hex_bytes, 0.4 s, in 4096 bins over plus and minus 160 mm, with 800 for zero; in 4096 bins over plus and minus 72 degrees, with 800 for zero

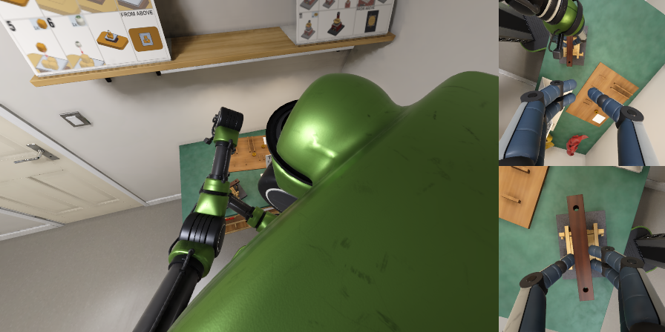R -134 828 384, 27 94 18, 56 0 -83, 18, tips 0 -17 145, 12 17 147, -12 18 146. L -103 600 468, 1 100 -1, -56 1 83, 16, tips 0 17 146, 12 -16 146, -12 -16 147. Base. Head -54 57. Camera 1801, 0 84 54, 100 0 0

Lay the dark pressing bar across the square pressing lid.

7F380D8337F87F382AFB8800800800800800800800800800800800800800800800DD5800800800800800800800800800800800800800800
